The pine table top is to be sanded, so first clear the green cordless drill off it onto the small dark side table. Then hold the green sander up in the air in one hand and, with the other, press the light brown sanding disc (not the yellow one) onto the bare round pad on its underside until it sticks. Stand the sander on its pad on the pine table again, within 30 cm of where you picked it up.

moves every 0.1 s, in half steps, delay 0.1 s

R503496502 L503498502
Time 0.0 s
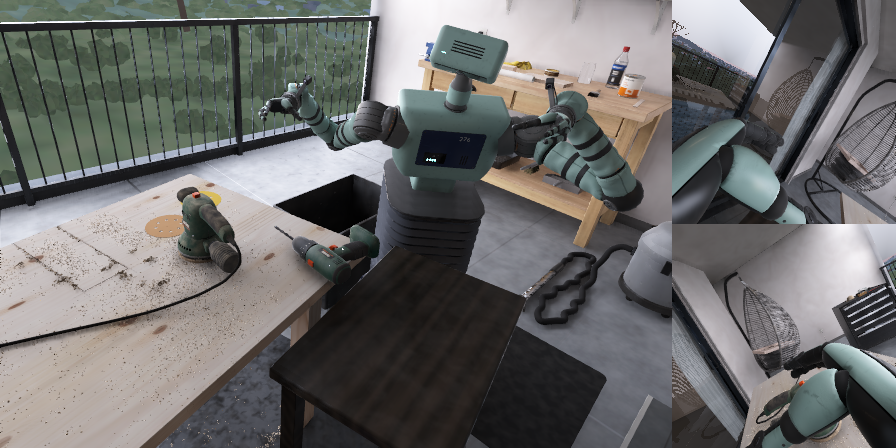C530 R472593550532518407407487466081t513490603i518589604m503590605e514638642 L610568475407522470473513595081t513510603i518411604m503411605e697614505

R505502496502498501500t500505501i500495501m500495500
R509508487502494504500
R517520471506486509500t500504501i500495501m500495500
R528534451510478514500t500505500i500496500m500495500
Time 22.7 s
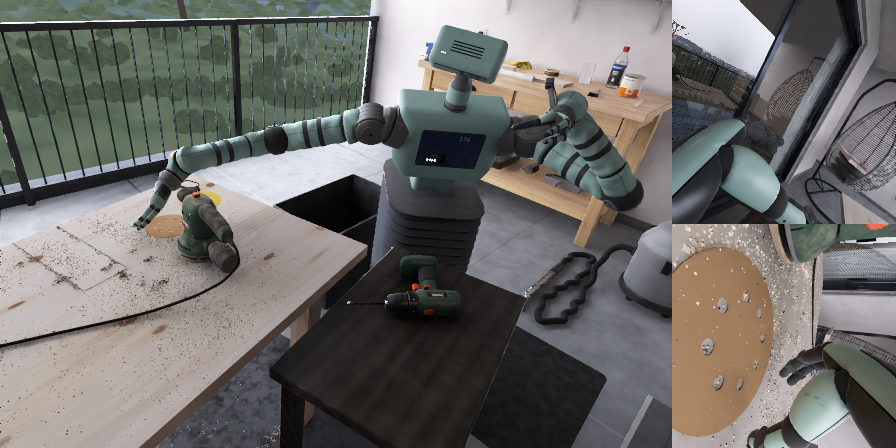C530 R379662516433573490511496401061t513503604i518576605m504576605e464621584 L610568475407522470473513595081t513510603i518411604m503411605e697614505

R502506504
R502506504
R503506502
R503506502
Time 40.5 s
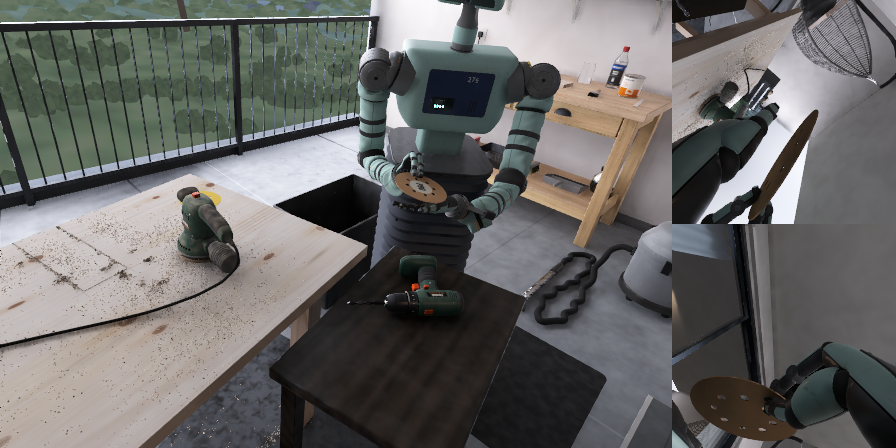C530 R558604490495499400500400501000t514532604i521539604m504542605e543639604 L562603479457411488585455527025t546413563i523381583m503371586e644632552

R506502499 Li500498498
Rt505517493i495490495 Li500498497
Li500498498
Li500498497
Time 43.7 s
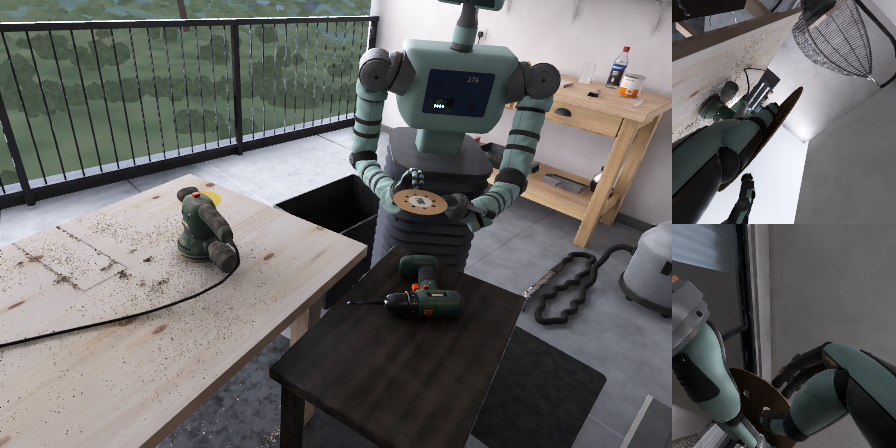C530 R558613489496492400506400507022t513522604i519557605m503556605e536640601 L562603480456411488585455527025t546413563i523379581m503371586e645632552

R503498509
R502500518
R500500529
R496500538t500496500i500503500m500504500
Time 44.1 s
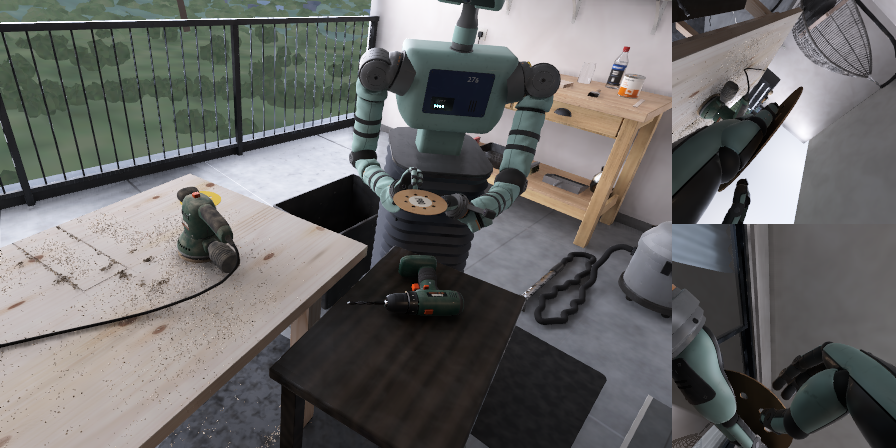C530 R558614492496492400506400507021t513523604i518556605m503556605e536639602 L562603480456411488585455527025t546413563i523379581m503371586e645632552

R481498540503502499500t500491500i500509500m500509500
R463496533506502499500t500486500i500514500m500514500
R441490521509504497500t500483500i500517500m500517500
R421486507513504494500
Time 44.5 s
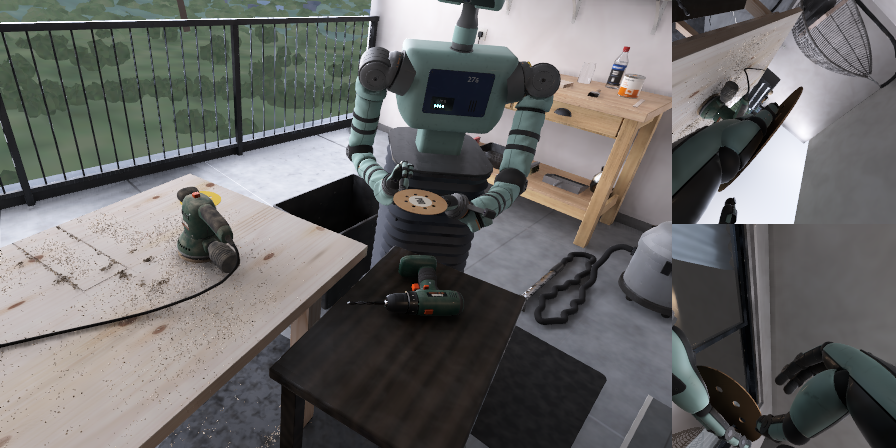C530 R549613499494498400504400502046t513511604i518569605m503569605e532637613 L562603480456411489585455527025t546413563i523379581m503371586e645632552

R411482501513506494500
R408480497513506494500t500496500
R416482497513506494500
R429484499512506496500
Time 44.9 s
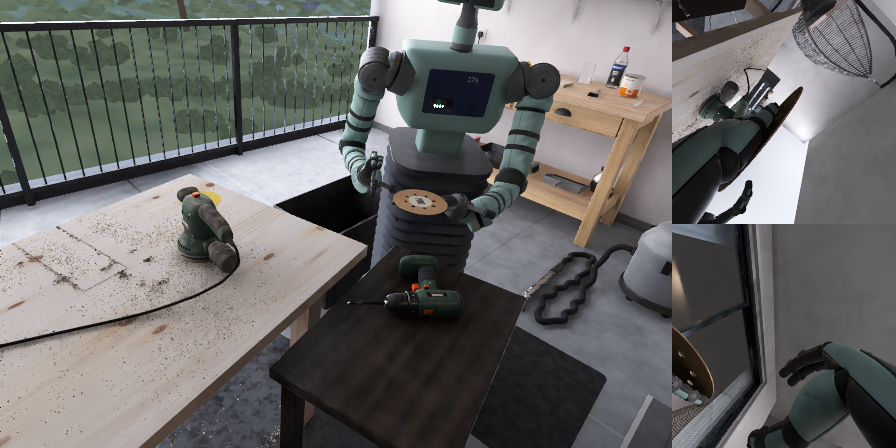C530 R529610498491509401500400491061t513502604i518576605m503576605e526635616 L562603480456411488585455527025t546413563i523379581m503371586e645632552

R450488500509504497500
R470492502
R487494501501502498500
hold
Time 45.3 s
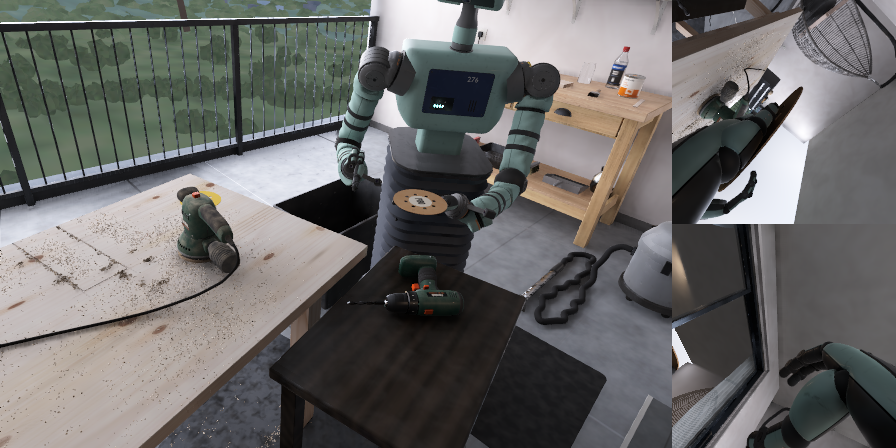C530 R521609498490513401499401487062t513502604i518576605m503576605e523634617 L562603480456411488585455527025t546413563i523379581m503371586e645632552

R502496501500502500500
hold
R502498501
R496502495502500504500
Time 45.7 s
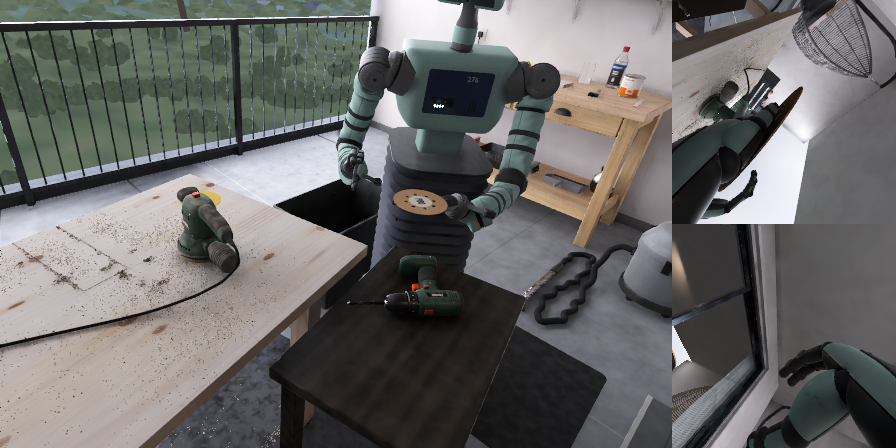C530 R521609498489514402498401486062t513502604i518576605m503576605e524635617 L562603480456411488585455527025t546413563i523379581m503371586e645632552

R484510477511498509500e488504478
R460522455521500512500e486510460
R424534438533508512500e481512442
R378542431543524507500e478512428
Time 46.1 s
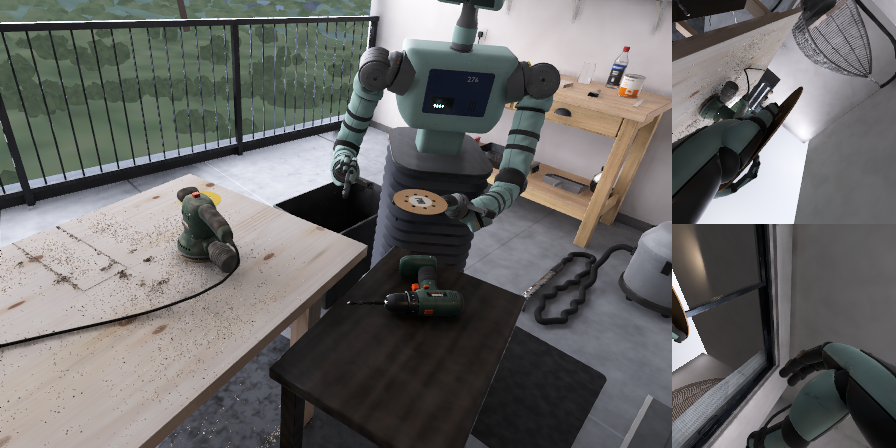C530 R514614490488524404505403475062t513502604i518576605m503576605e522636612 L562603480456411488585455527025t546413563i523379581m503371586e645632552

R332538442547544495500e479508419
R301526467542560484500e481504416
R295512501530572477500e486500419
R315498529518576473500e491498427
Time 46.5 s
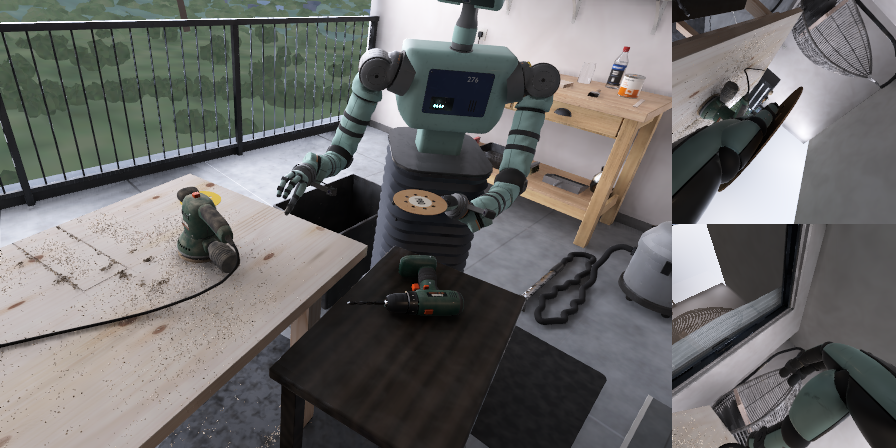C530 R469623481457556429479418447062t513502604i518576605m503576605e515637592 L562603480456411488585455527025t546413563i523379581m503371586e645632552

R356492539507568478500e496498437 L503496502
R410492534502548487500e501498455
R460492521500524493500e505500474
Re506500487
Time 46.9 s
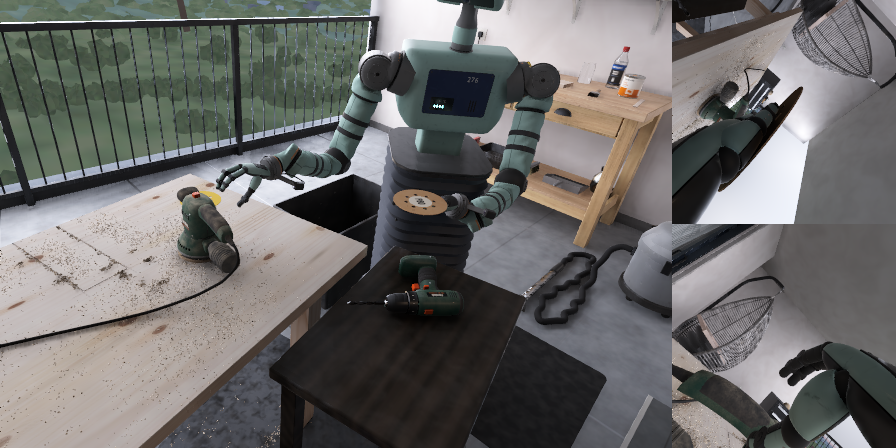C530 R446623487443564448453423457062t513502604i518576605m503576605e513636584 L562603479456411488585455527025t546413563i523379581m503371586e645632552

hold
hold
R502498501
R497502498
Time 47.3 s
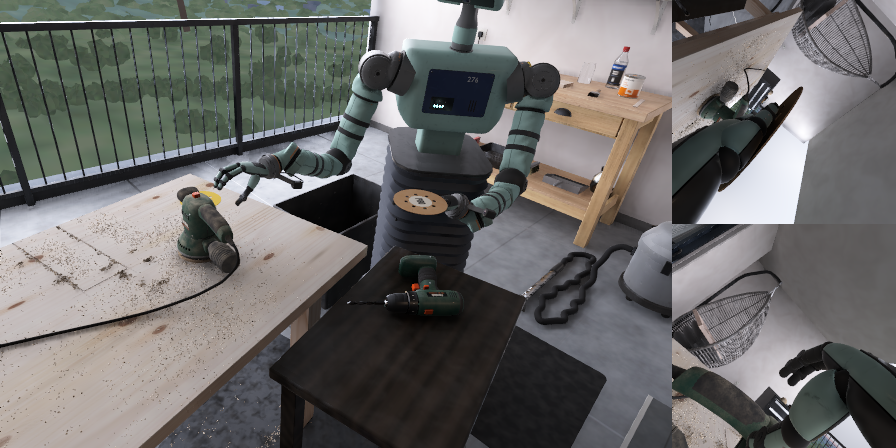C530 R446622488443564449452423458062t513502604i518576605m503576605e514636583 L562603480456411488585455527025t546413563i523379581m503371586e645632552

R494506494
R486512488
R481520482502502501500
R475528476
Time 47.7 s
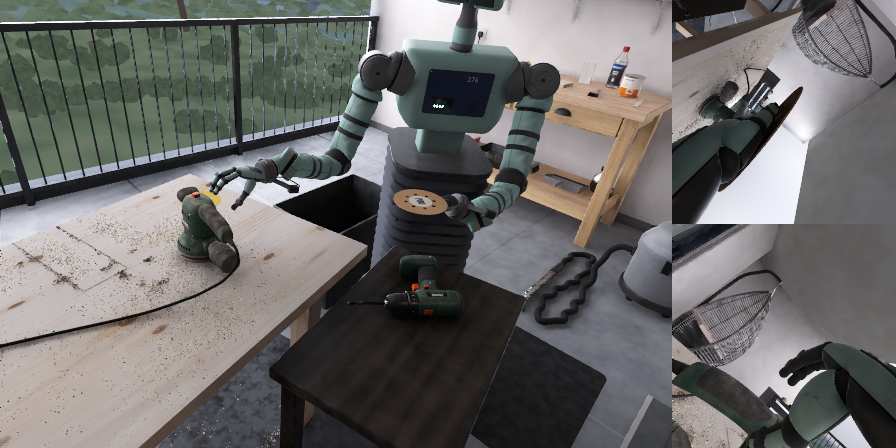C530 R443625485443564449452423458062t513502604i518576605m503576605e513636581 L562603480456411488585455527025t546413563i523379581m503371586e645632552

R470532473
R470532473
R473528475
R477524480
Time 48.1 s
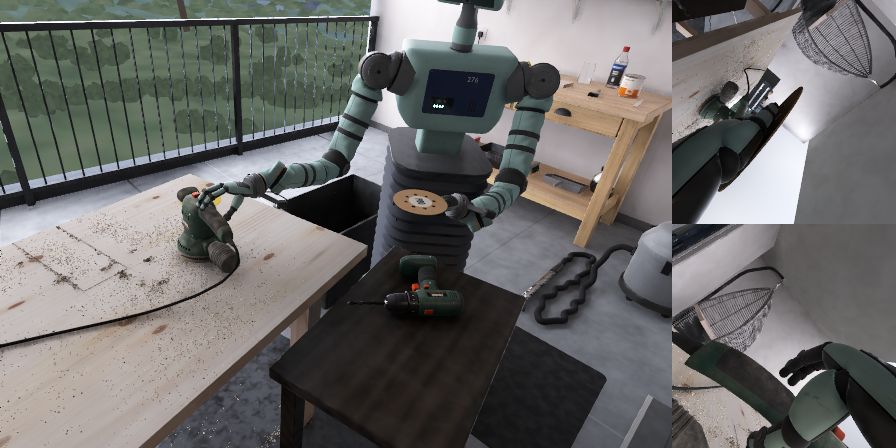C530 R435634478442565450452424457062t513502604i518576605m503576605e512634572 L562603479456411488585455527025t546413563i523379581m503371586e645632552

R482520483
R486514488
R488510492
R493504496
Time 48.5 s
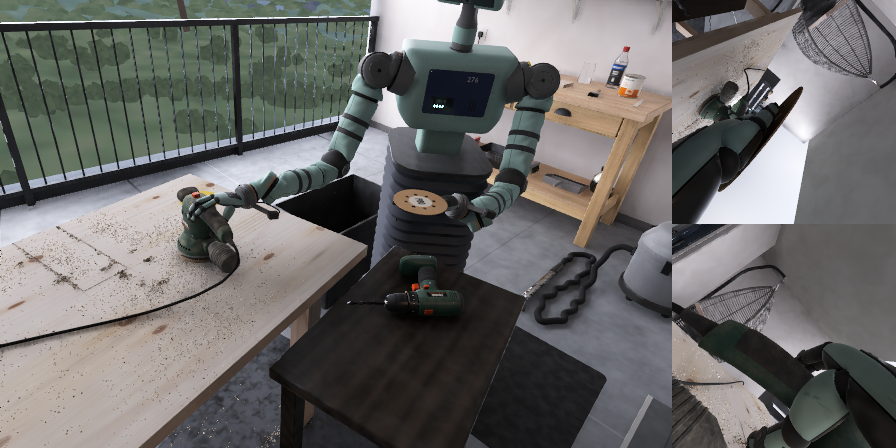C530 R432638475442564450452423457062t513502604i518576605m503576605e512632567 L562603479456411488585455527025t546413563i523379581m503371586e645632552

R497502498
hold
hold
Rt500503500i500496500m500497500
Rt500505500i500494500m500495500
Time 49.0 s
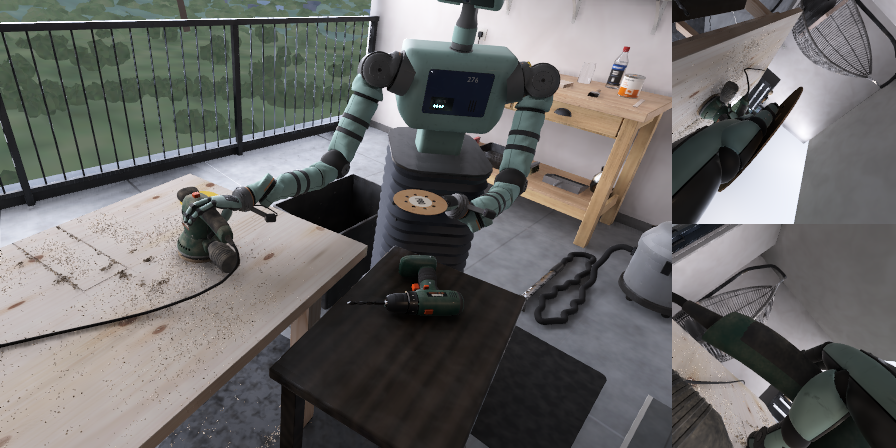C530 R431640474442564450452424457061t513502604i518575605m503576605e512631565 L562603480456411488585455527025t546413563i523379581m503371586e645632552

Rt500505500
Rt500505500i500494500m500495500
Rt500505500i500495500m500495500
Rt500505500i500495500m500495500
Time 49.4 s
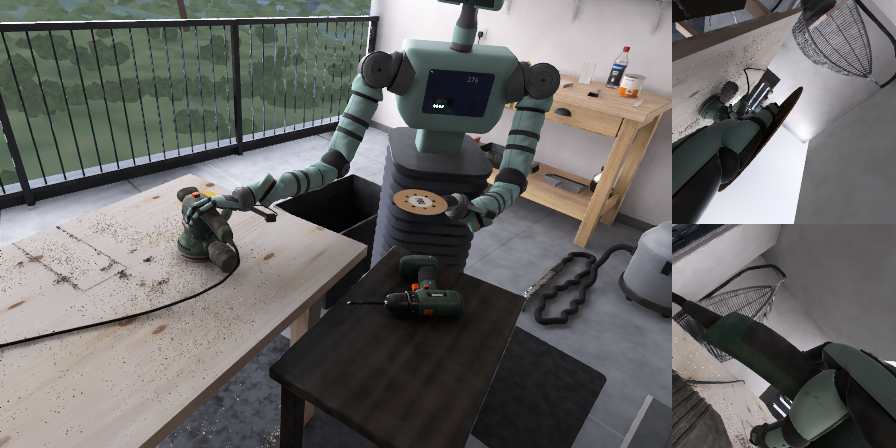C530 R431640474442565450452424457050t513507604i518569605m503571605e512631565 L562603480456411488585455527025t546413563i523379581m503371586e645632552

Rt500505500i500495500m500495500
Rt500504500i500495500m500495500
Rt500504500i500495500m500495500
Rt500504500i500495500m500495500
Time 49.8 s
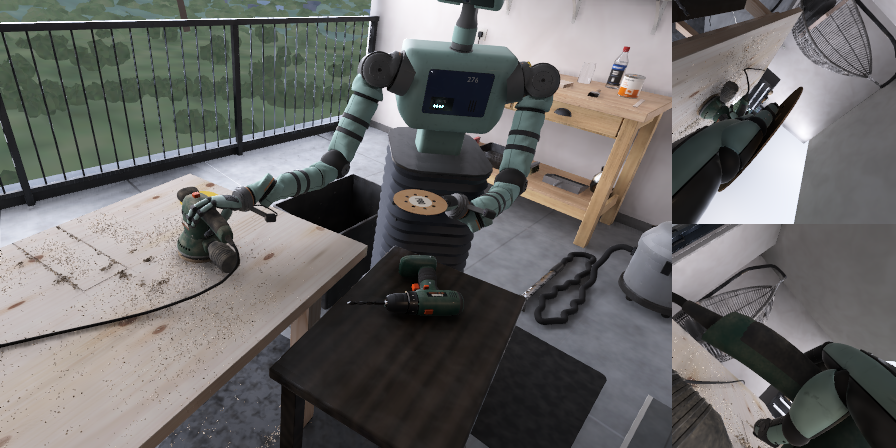C530 R431639474442565450452424457039t513513604i518563605m503564605e512631565 L562603480456411488585455527025t546413563i523379581m503371586e645632552

Rt500504500i500495500m500495500
Rt500504500i500496500m500495500
Rt500504500i500495500m500495500
Rt500504500i500495500m500495500
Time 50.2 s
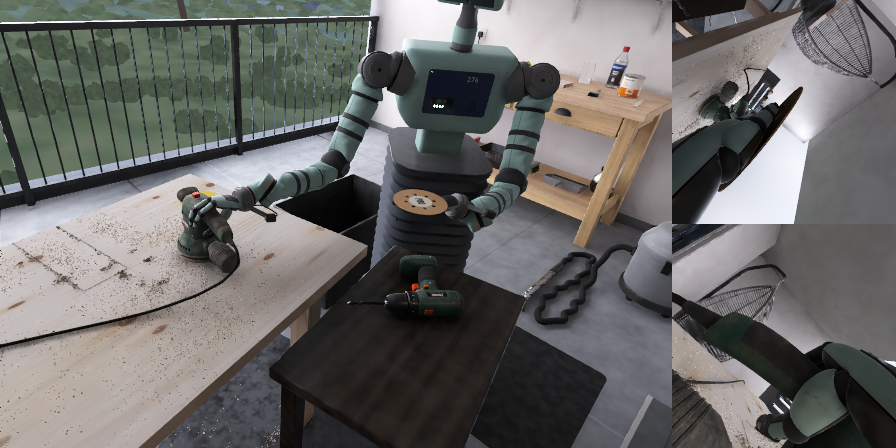C530 R431639474442565450452424457027t513517605i518557605m503558605e512631565 L562603480456411488585455527025t546413563i523379581m503371586e645632552

Rt500505500i500495500m500495500
Rt500505500i500495500m500495500
Rt500505500i500495500m500495500
Rt500499500i500495500m500495500
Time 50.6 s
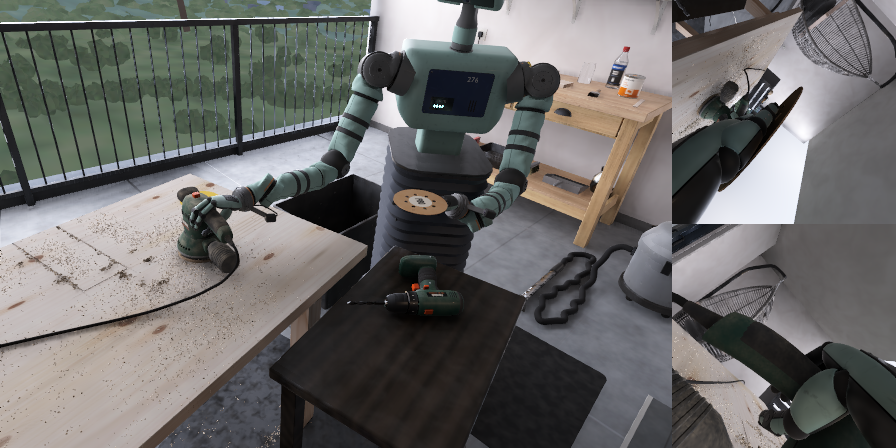C530 R431640474442565450452424457017t513522605i518551605m503552605e512632565 L562603480456411488585455527025t546413563i523379581m503371586e645632552

Ri500495500m500495500
Ri500495500m500495500
Ri500500499m500495500
Ri500501500m500495500
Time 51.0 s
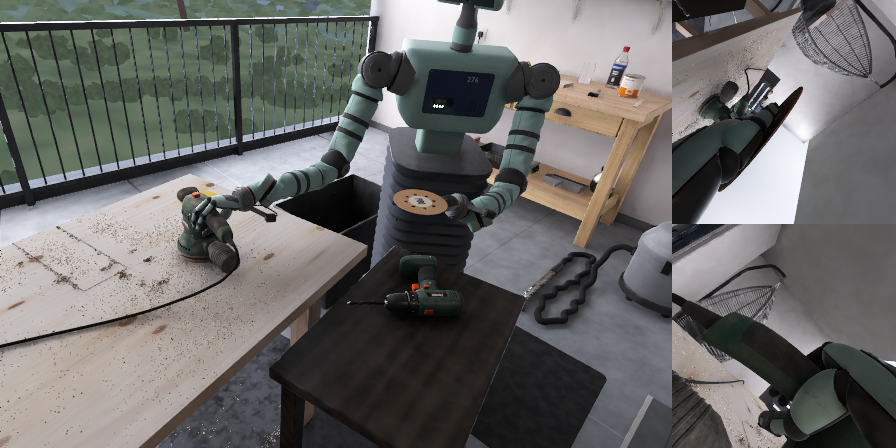C530 R431639474442564450452424457014t513520605i518547606m503546606e512631565 L562603480456411488585455527025t546413563i523379581m503371586e645632552

Rt501510498i499494498m500498499
Rt502525492i499484494m501494496
Rt504537483i498475487m501491493
Rt504535482i497476486m501490494
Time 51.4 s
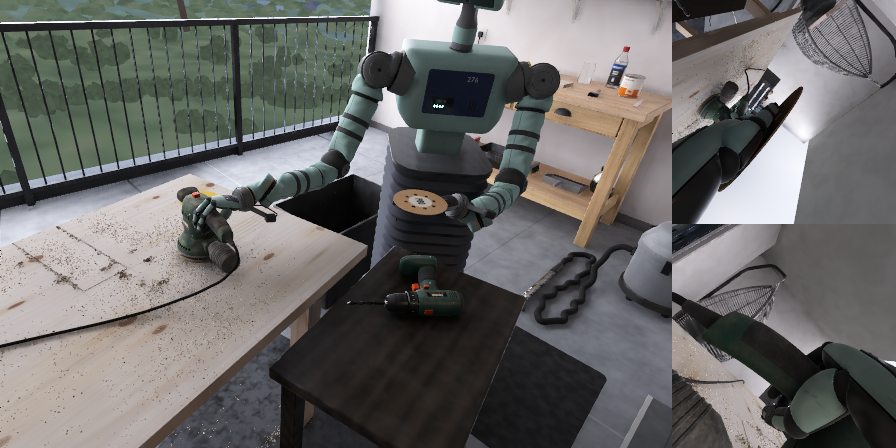C530 R431640475442564450452424458000t514530602i520541603m504539602e512632565 L562603480456411488585455527025t546413563i523379581m503371586e645632552

Rt503529485i496480488m500494496
Rt503525488i497480488m500497498
Rt504524488i498481489m501499499
hold
